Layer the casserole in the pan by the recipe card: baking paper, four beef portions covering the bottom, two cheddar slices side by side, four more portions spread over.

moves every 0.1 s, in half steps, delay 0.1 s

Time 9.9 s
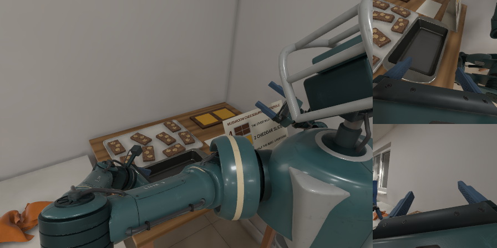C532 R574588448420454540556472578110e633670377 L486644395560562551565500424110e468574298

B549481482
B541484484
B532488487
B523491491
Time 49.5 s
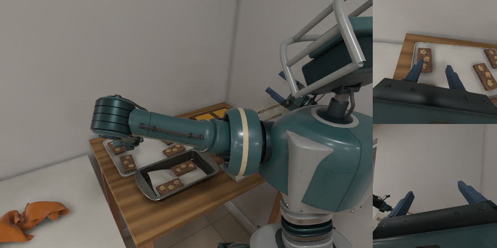C532 R589588473423454545561472574110e645670401 L440652459466559573591500542056e464569362

L466506507502474501500
L475504504502482501500
L489502502502490501500
L497500501
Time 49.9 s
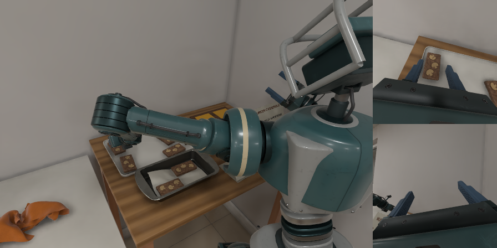C532 R589588473423454545561472574110e645670401 L433653461454559566582499558056e462571368

hold
hold
L491514514497500501500
L482526527
L480534531
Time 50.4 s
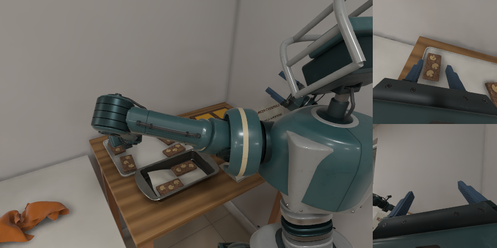C532 R589588473423454545561472574110e645670401 L432654462453559566581500558056e461572370

L485532524
L493528514
L500522506
L506514506
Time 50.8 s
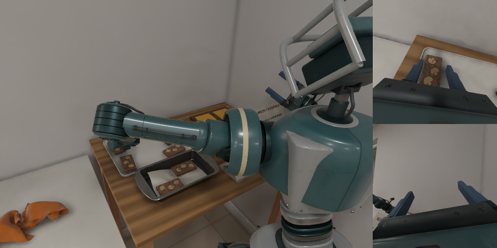C532 R589588473423454545561472574110e645670401 L429661468453559566581500558056e459579375

L510508508
L507508505
L506512502
L502512501
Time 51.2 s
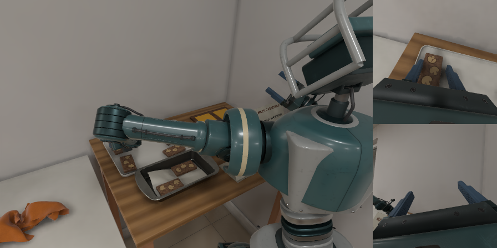C532 R589588473423454545561472574110e645670401 L430663469453559566581500558057e458582376

L502510501498500499500
hold
hold
hold
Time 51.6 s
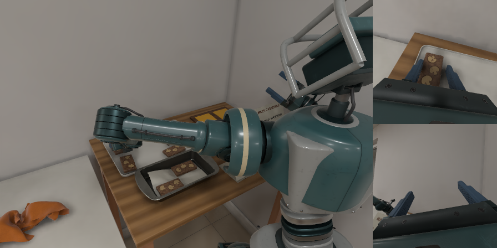C532 R589588473423454545561472574110e645670401 L430663469452558565581502559057e458582376

L503508499501500498483
hold
hold
L504508501499502496500
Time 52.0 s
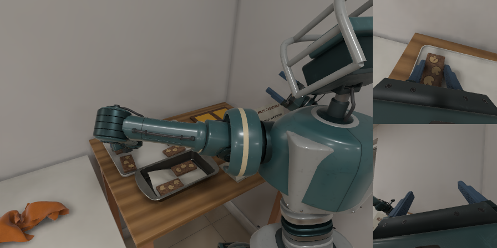C532 R589588473423454545561472574110e645670401 L430663469451558565581502559044e458583376

hold
hold
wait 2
L504480501499500496496
L507452498499502496500
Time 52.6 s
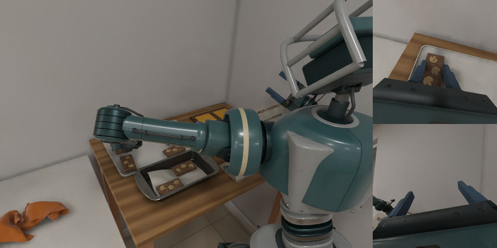C532 R589588473423454545561472574110e645670401 L430663469452558566581502558042e458582376

L515434493499508497497
L531438485498518499500
L543460481500524500500
L531486485501518498500
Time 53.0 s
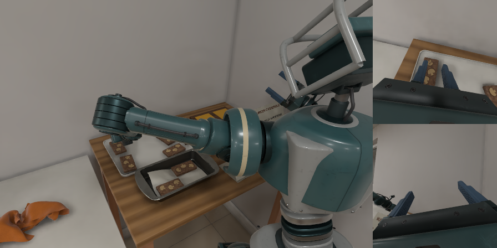C532 R589588473423454545561472574110e645670401 L434652467457559568585501553035e461572372

hold
L500502500
hold
L500500500500500500529
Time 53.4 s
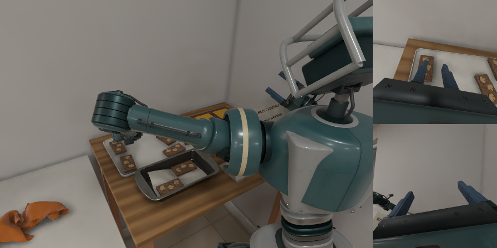C532 R589588473423454545561472574110e645670401 L438650465463559572589500546035e463569368

L489506494494496498500
L477514488487490493500
L471516486486488493500
L477512488487490493500
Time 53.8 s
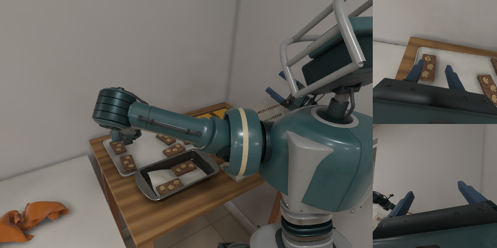C532 R589588473423454545561472574110e645670401 L435651464462563568587500549059e463567371

L486506491493494495500
hold
hold
hold
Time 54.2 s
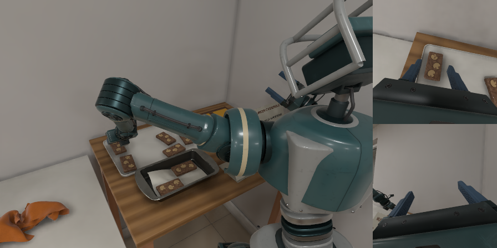C532 R589588473423454545561472574110e645670401 L432653462461568562585500553064e464564375

L492516516
L485532531
L487542529
L491538520
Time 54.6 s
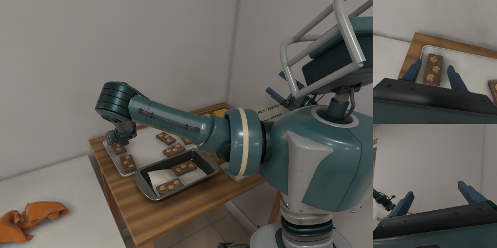C532 R589588473423454545561472574110e645670401 L430657466461568562585500553064e462567378

L497534509
L499530504
L500518500
L500506500
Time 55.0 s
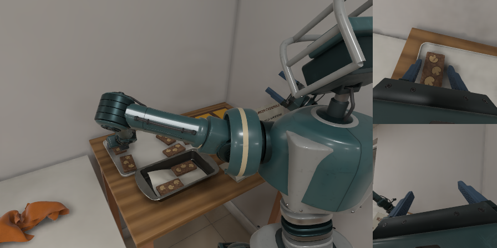C532 R589588473423454545561472574110e645670401 L429664468461568562585500553064e460575380

hold
L500502500497500501476
hold
L500500500500500500500
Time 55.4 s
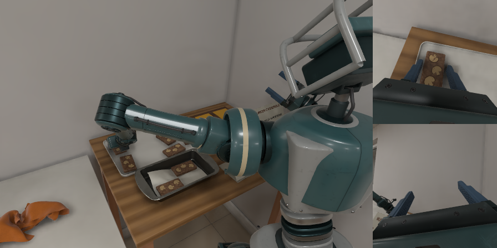C532 R589588473423454545561472574110e645670401 L429665468461568562585501553055e459576380

hold
hold
hold
L500500500500500500494
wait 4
L500472500
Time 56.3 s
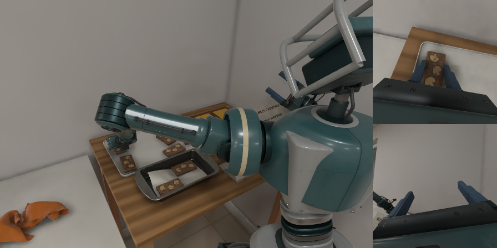C532 R589588473423454545561472574110e645670401 L429665468461568562585501553044e459576380

L503444499
L510428495500506500500
L519432488500514500500
L533454480501524498500
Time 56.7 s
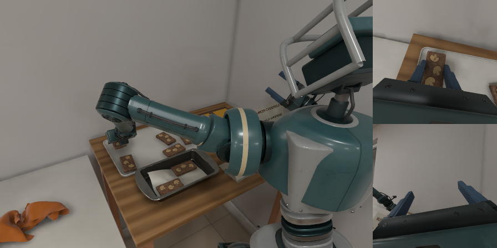C532 R589588473423454545561472574110e645670401 L431655468462568562586500551043e463566380

L544478471501532498500
L552494467501534498500
L554502468499536497500
L554504466498536499500
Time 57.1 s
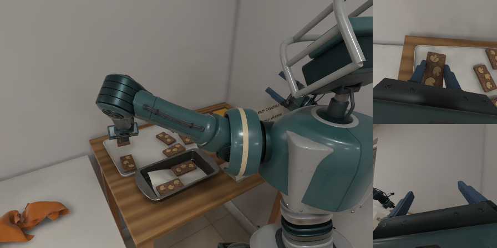C532 R589588473423454545561472574110e645670401 L439649462476568569595500532043e466561370

L553502466498536499500
L553502466499536497500
L553502466499536497500
L555502464500536500500
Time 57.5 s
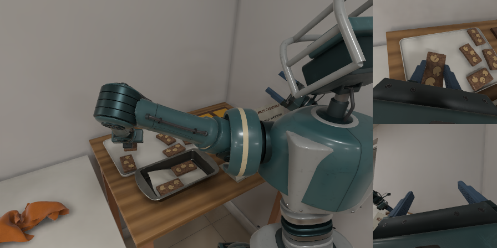C532 R589588473423454545561472574110e645670401 L451649454496568573600500506043e468561360

L553500464500536500500
L553502464499536497500e510496478
L553502464499536497500e510494484
L553500464500536500500
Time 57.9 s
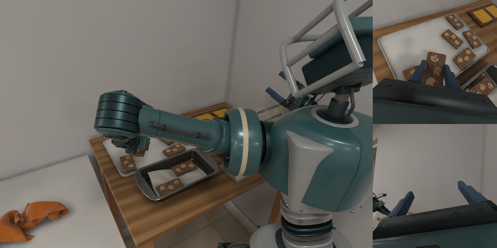C532 R589588473423454545561472574110e645670401 L462649446515568571598500479043e470562353

L554500462500536500500
L552502461499536497500
L552502461499536497500
L552502461498536499500
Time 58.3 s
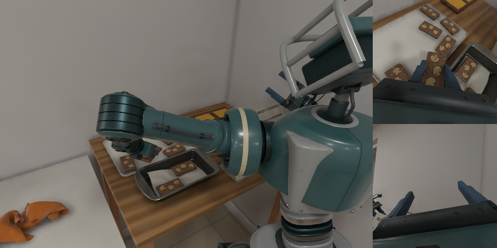C532 R589588473423454545561472574110e645670401 L474649438534568565589500454043e472561350

L553500459500536500500
L553500459501536498500
L552500461499534497500
L549500462498534499500
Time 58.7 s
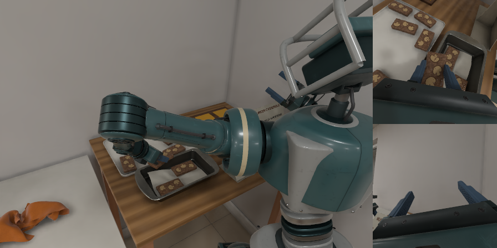C532 R589588473423454545561472574110e645670401 L485650429550568554573500432043e474560348

L544500465500532500500
L533500472501524498500
L524500481499516497500
L512500489500510500500
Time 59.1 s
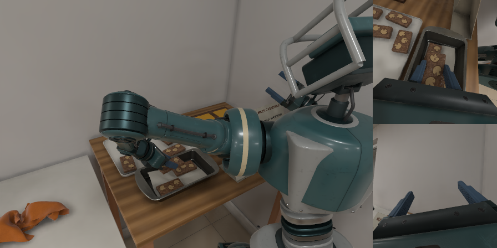C532 R589588473423454545561472574110e645670401 L494650422560568542557500418043e474559347

hold
L500500500500500500500
hold
L499502502
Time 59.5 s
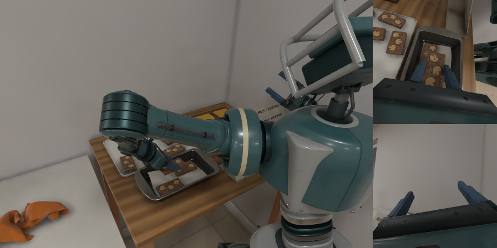C532 R589588473423454545561472574110e645670401 L496650420562568539553500415043e474559347

L499516502495500507500
L499530502492500512500
L495536502491498514500
L489534502493498513500
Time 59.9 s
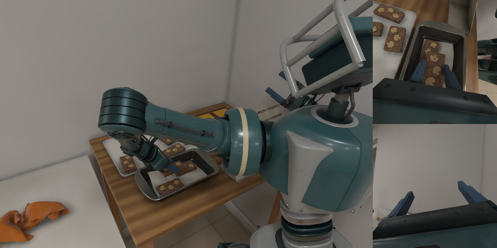C532 R589588473423454545561472574110e645670401 L495654421558573536553499415043e473559350

L477524498495500509500
L467512497
L463506497e495504507
L462508499
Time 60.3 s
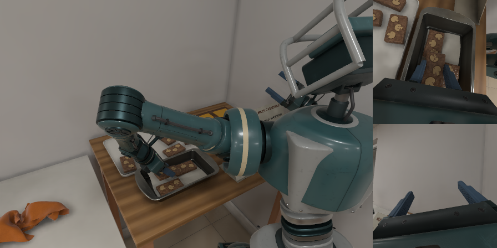C532 R589588473423454545561472574110e645670401 L490659421554577534554500416043e471560354

L475514500
L488518498
L496520499
L500520500
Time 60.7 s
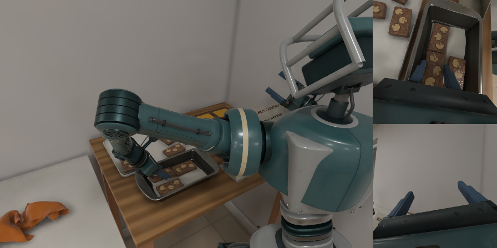C532 R589588473423454545561472574110e645671402 L485662421554577534554500416043e469562355

L500514500
L500506500500500500510
L500500500500500500508
L500500500
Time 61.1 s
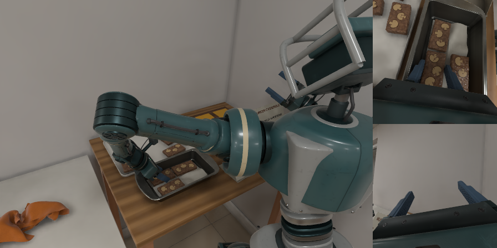C532 R589588473423454545561472574110e645671402 L485664421555576534554500416053e468564356

hold
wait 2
L500470500
L499440502500498500515
L501422509500496500500
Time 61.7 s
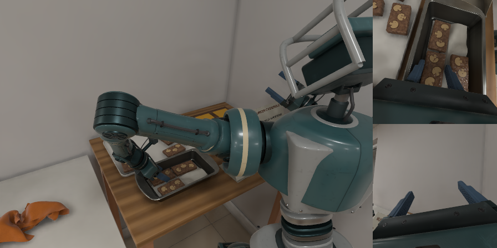C532 R589588473423455545561472574110e645671401 L485662421555576534554500416051e469563355

L501426522501492498500
L503450546503480497500
L503478569506470496500
L503496582506464496500
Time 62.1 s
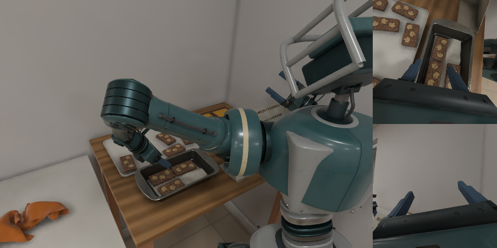C532 R589588473423454545561472574110e645671401 L486648425552576539560500420066e475555352

L502502584506462496500
L502502584505462498500
L502502584505462498500
L502502584508462496500
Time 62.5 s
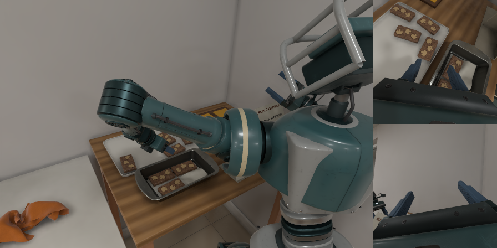C532 R589588473423454545561472574110e645671401 L486647443542573554579500439066e471557358

L501502581507462498500
L501504581507462498500
L501504581509460499500
L502504579508460501500
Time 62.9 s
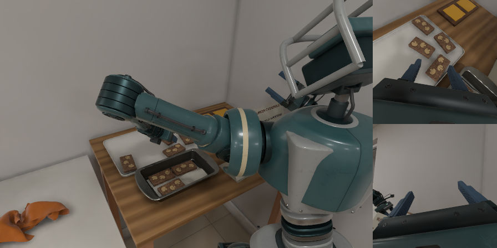C532 R589588473423454545561472574110e645671401 L487648461527570566593499463066e467559369

L504506578506462500500
L505508576506464500500e490520577
L506508574508462501500e489534573
L505508570508462503500e493540574
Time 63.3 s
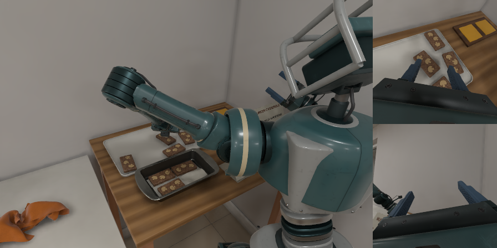C532 R589588473423454545561472574110e645670401 L488649478507567574600499491066e465561386

L507510570508462503500e499542580
L505510570508462503500e509536588
L505510570508462503500
L506508566508464503500
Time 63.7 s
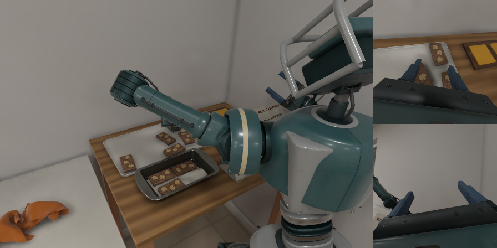C532 R589588473423454545561472574110e645671401 L489651493485563576598500520066e465569403

L510506561508468503500
L508504549506474502500
L505504534504482501500
L503502516
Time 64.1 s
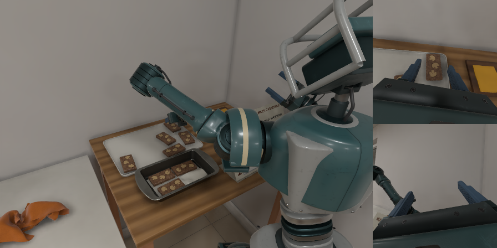C532 R589588473423454545561472574110e645671401 L491653506466560573590500543066e475570422

hold
hold
hold
L492518512
